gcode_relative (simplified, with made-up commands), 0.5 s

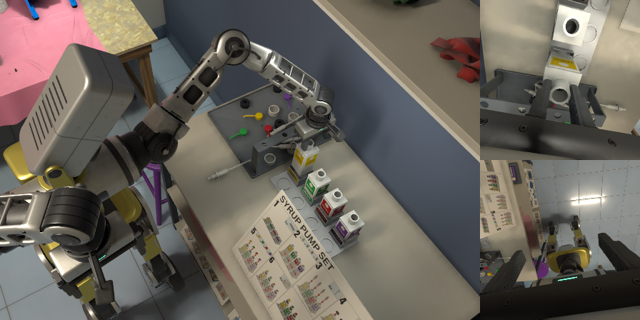R 340 -25 586, 0 0 -100, 0 -100 0, 110. L 208 652 206, 0 0 -100, -17 -99 0, 27. Base. Camera 642 -20 1302, -40 36 -84, 62 78 4

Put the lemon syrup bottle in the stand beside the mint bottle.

T2 G91 G1 X1.2 Y0.6 Z-17.0 A0.0 B0.0 C0.0 S0.5
